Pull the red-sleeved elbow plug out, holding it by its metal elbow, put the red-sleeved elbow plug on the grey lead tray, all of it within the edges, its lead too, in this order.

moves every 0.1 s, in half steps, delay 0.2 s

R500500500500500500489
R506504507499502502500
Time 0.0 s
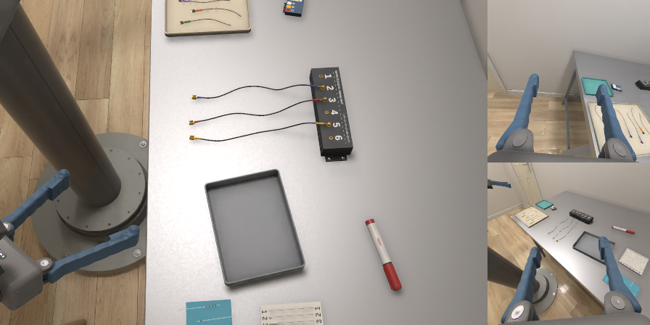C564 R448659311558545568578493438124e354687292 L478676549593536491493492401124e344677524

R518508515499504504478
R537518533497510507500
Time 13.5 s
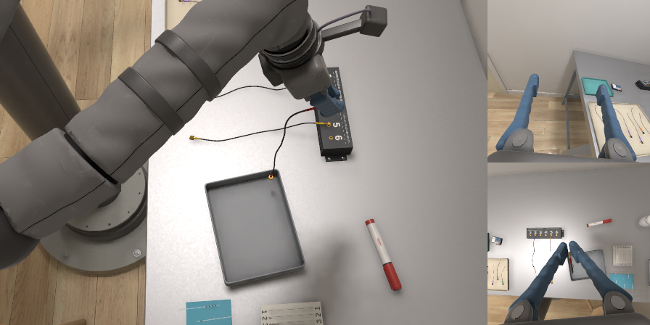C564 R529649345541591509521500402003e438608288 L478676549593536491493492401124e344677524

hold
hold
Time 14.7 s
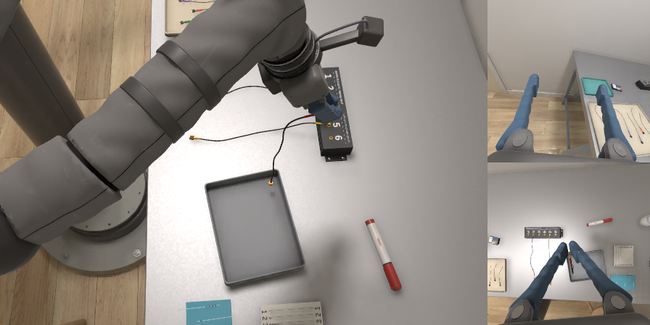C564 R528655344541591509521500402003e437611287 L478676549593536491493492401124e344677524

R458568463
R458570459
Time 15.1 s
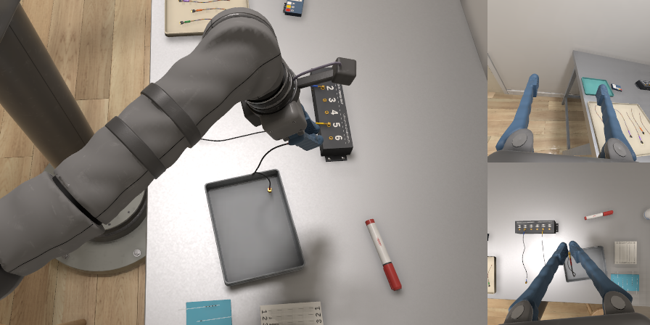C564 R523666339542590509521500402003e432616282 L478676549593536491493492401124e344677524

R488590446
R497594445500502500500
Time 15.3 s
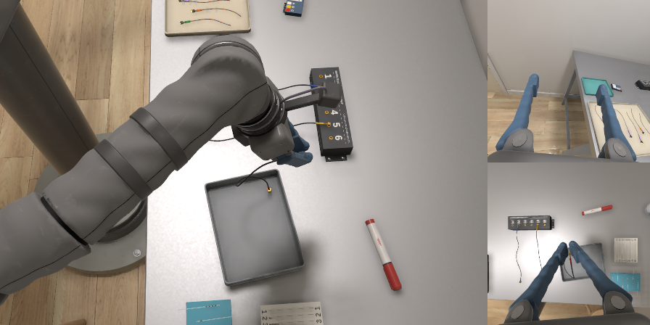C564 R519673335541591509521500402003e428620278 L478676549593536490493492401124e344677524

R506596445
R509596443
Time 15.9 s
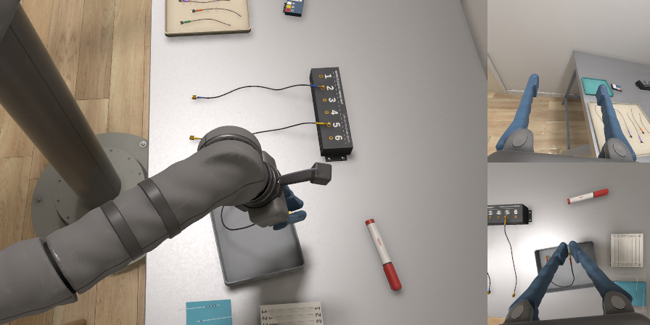C564 R520700319541591509521501402003e420633274 L478676549593536491493492401124e344677524

R494568470
R491558479
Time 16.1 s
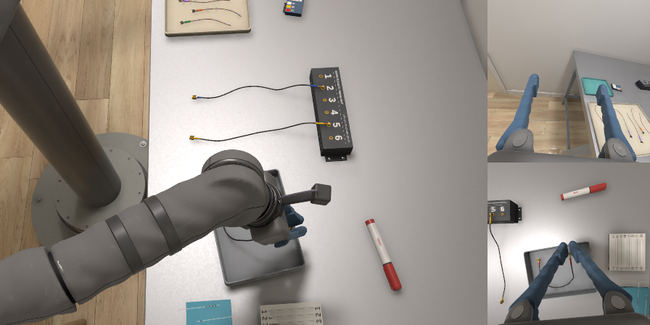C564 R520705316541591509521500402003e419635274 L478676549593536491493492401124e344677524

R488548487
R486542492
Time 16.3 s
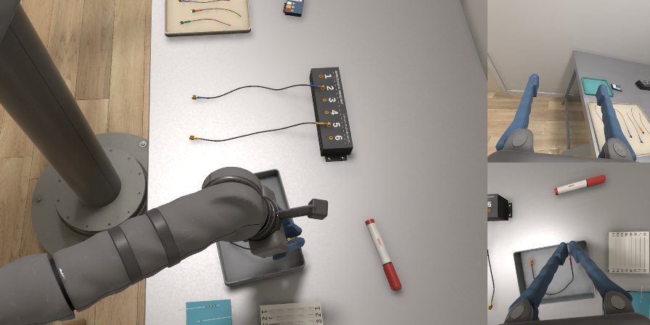C564 R520711313541591509521500402003e418637274 L478676549593536491493492401124e344677524

R486534497
R487526500
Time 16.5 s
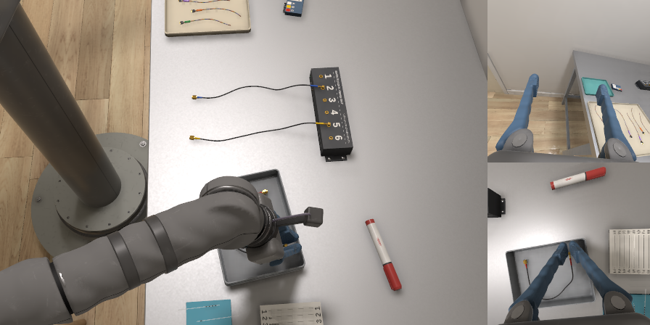C564 R519715312541591509520500402003e417639274 L478676549593536491493492401124e344677524

R489518500
R491512501
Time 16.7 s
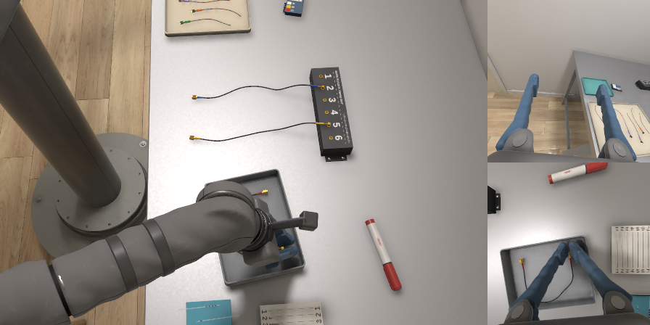C564 R517719312542591509520500402003e416641273 L478676549593536491493492401124e344677524

hold
hold
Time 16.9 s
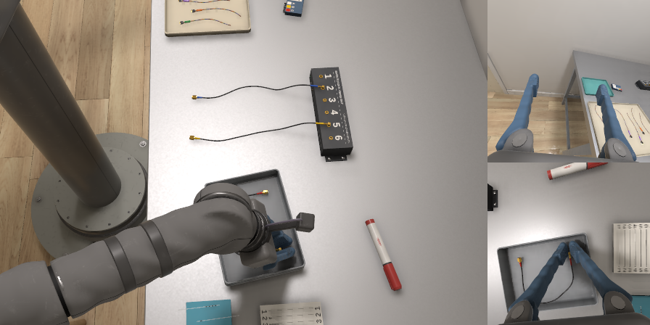C564 R516720312542591509520500402003e415642273 L478676549593536491493492401124e344677524

hold
hold
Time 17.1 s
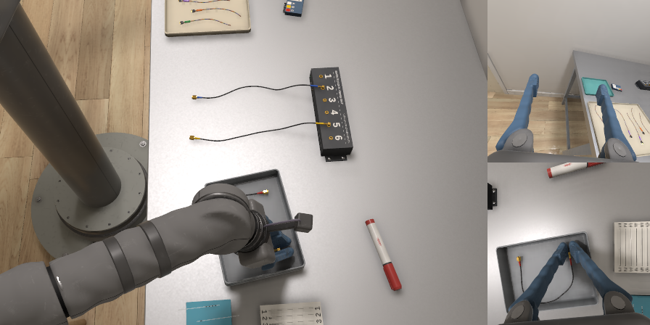C564 R516720312542591509520500402003e415642273 L478676549593536491493492401124e344677524

hold
hold
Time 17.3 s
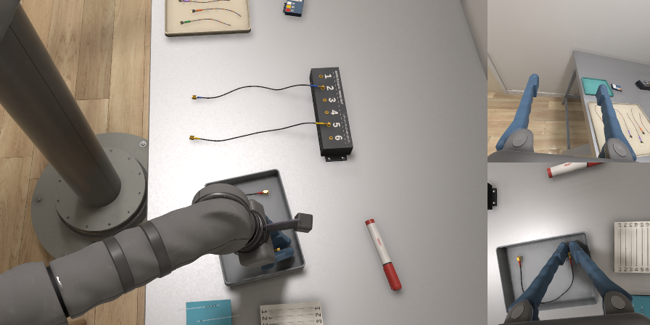C564 R516720312541591509520500402003e415642273 L478676549593536491493492401124e344677524

hold
hold
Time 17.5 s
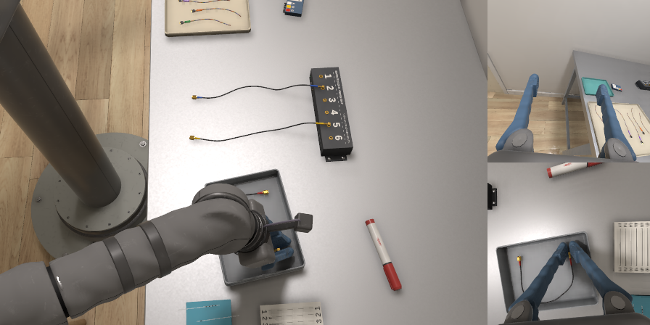C564 R516720312541591509520500402003e415642273 L478676549593536491493492401124e344677524

hold
hold
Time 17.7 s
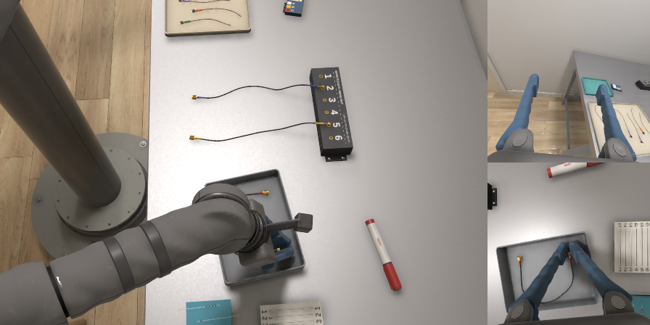C564 R516720312541591509520500402003e415642273 L478676549593536491493492401124e344677524

hold
hold
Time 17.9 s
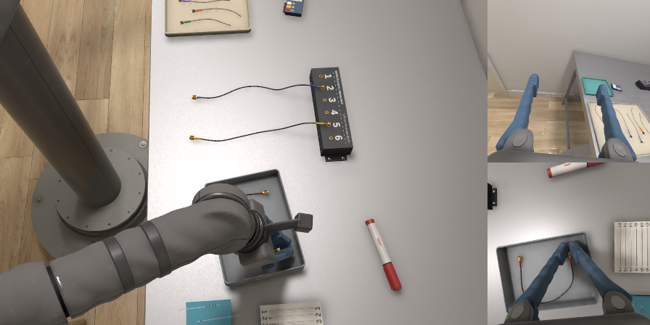C564 R516720312541591509520500402003e415642273 L478676549593536491493492401124e344677524

hold
hold
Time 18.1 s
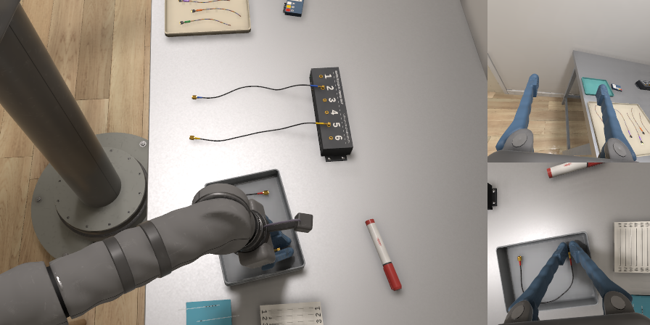C564 R516720312541591509520500402003e415642273 L478676549593536491493492401124e344677524

hold
hold
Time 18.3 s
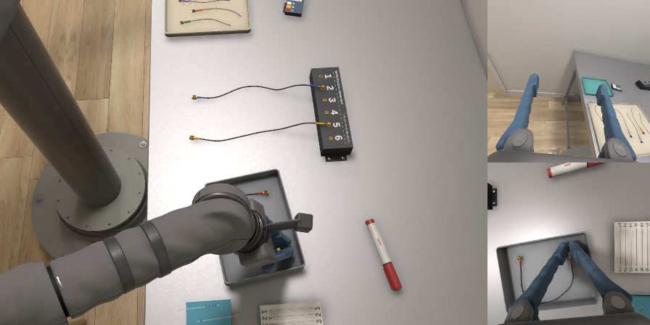C564 R516720312541591509520500402003e415642273 L478676549593536491493492401124e344677524

hold
hold
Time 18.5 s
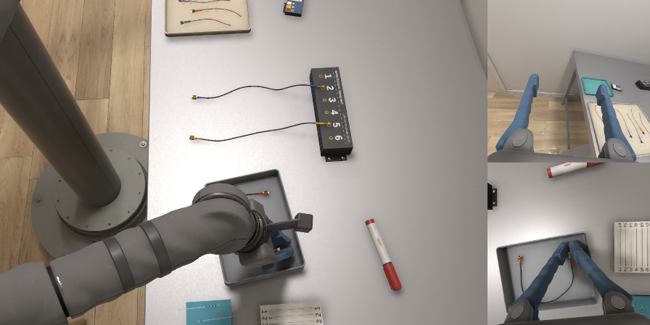C564 R516720312541591509520500402003e415642273 L478676549593536491493492401124e344677524

R500500500500500500516
hold
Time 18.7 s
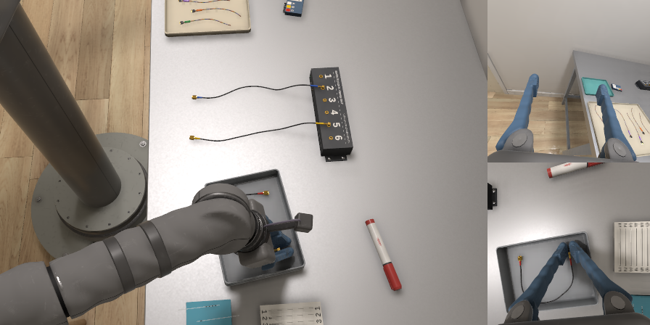C564 R516720312541591509520500402003e415642273 L478676549593536491493492401124e344677524

hold
hold
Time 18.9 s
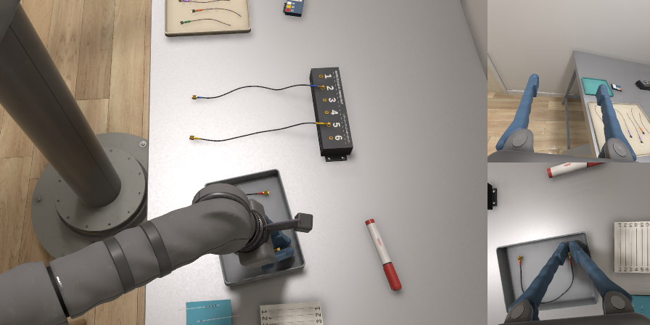C564 R516720312541591509520500402003e415642273 L478676549593536491493492401124e344677524

hold
hold
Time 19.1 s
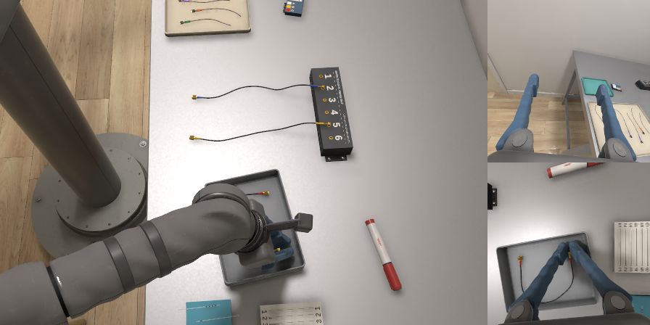C564 R516720312541591509520500402012e415642273 L478676549593536491493492401124e344677524

R500498500
R498488499
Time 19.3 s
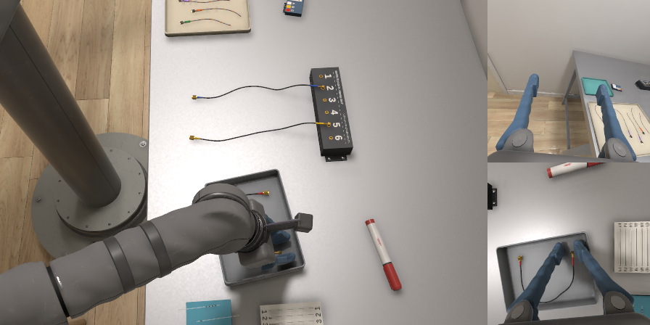C564 R516720312541591509520500402022e415642273 L478676549593536491493492401124e344677524

R498470499500500500520
R492442499
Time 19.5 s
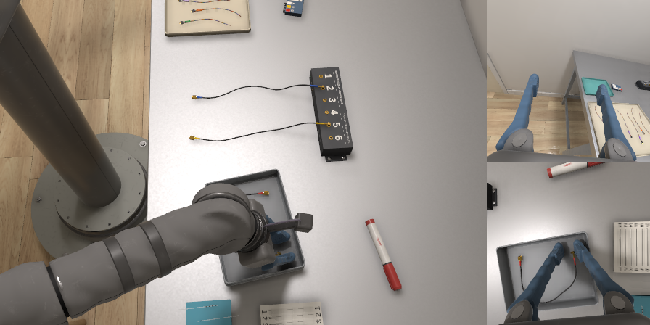C564 R516720312541591509520500402022e415641273 L478676549593536491493492401124e344677524

R485418499500500500540
R471398493500500500540
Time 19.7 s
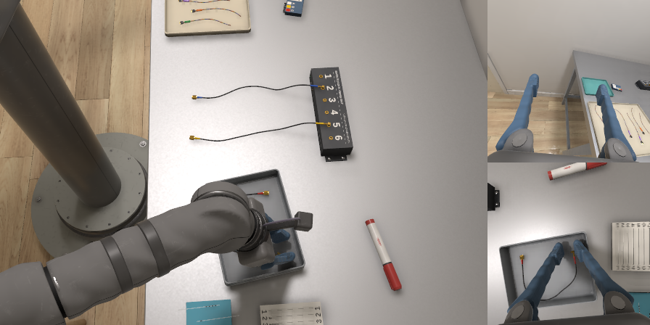C564 R516717312542591509520500402022e415641273 L478676549593536491493492401124e344677524

R459390489500500500540
R449392487499500502540
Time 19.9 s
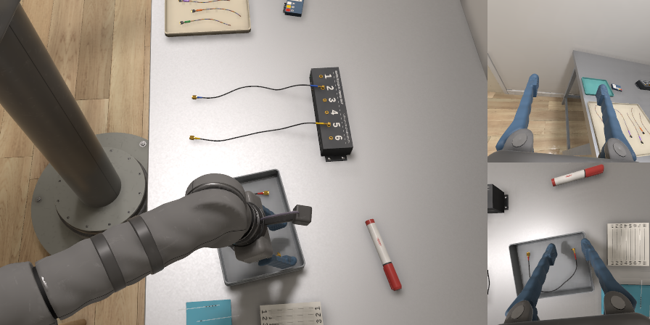C564 R514709312542590509520500402067e413638271 L478676549593536491493492401124e344677524

R445402488501500503536
R450424490
